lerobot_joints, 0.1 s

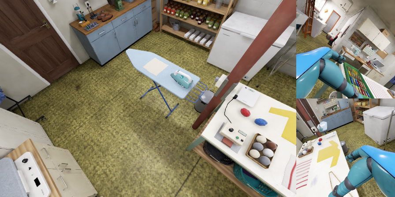R joints 128 42 -116 142 53 -77 -141, 473 -29 1255, 62 53 -58, 49 -84 -24, 96, tips 15 -12 123, 21 106 124, 4 106 125. L joints -50 35 -2 128 99 34 17, 350 410 1078, 96 -22 -14, -23 -97 -5, 96, tips 15 12 123, 21 -106 124, 4 -106 125. Torso joints 798. Base. Camera 2287 480 2067, 19 -48 -86, -97 -24 -7
{"right_j1.pos": 128.1, "right_j2.pos": 42.4, "right_j3.pos": -115.7, "right_j4.pos": 142.0, "right_j5.pos": 53.2, "right_j6.pos": -77.2, "right_j7.pos": -140.9, "right_grip.pos": 100, "right_thumb_x.pos": 15.0, "right_thumb_y.pos": -12.0, "right_thumb_z.pos": 123.1, "right_index_x.pos": 21.2, "right_index_y.pos": 105.6, "right_index_z.pos": 124.3, "right_middle_x.pos": 4.0, "right_middle_y.pos": 106.3, "right_middle_z.pos": 125.3, "left_j1.pos": -50.2, "left_j2.pos": 34.8, "left_j3.pos": -2.0, "left_j4.pos": 127.7, "left_j5.pos": 99.4, "left_j6.pos": 33.6, "left_j7.pos": 16.9, "left_grip.pos": 100, "left_thumb_x.pos": 15.1, "left_thumb_y.pos": 11.9, "left_thumb_z.pos": 123.1, "left_index_x.pos": 21.2, "left_index_y.pos": -105.6, "left_index_z.pos": 124.3, "left_middle_x.pos": 4.1, "left_middle_y.pos": -106.2, "left_middle_z.pos": 125.3, "t1.pos": 798.0, "forward.pos": 0.0, "left.pos": 0.0, "turn_left.pos": 0.0}

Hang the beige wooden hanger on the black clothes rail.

{"right_j1.pos": 128.0, "right_j2.pos": 42.1, "right_j3.pos": -115.6, "right_j4.pos": 141.5, "right_j5.pos": 53.4, "right_j6.pos": -77.1, "right_j7.pos": -141.1, "right_grip.pos": 100, "right_thumb_x.pos": 15.0, "right_thumb_y.pos": -12.0, "right_thumb_z.pos": 123.1, "right_index_x.pos": 21.2, "right_index_y.pos": 105.6, "right_index_z.pos": 124.3, "right_middle_x.pos": 4.0, "right_middle_y.pos": 106.3, "right_middle_z.pos": 125.3, "left_j1.pos": -49.9, "left_j2.pos": 34.8, "left_j3.pos": -1.9, "left_j4.pos": 127.4, "left_j5.pos": 99.7, "left_j6.pos": 33.5, "left_j7.pos": 16.9, "left_grip.pos": 100, "left_thumb_x.pos": 15.1, "left_thumb_y.pos": 11.9, "left_thumb_z.pos": 123.1, "left_index_x.pos": 21.2, "left_index_y.pos": -105.6, "left_index_z.pos": 124.3, "left_middle_x.pos": 4.1, "left_middle_y.pos": -106.1, "left_middle_z.pos": 125.3, "t1.pos": 798.0, "forward.pos": 2.2, "left.pos": -39.4, "turn_left.pos": 6.5}
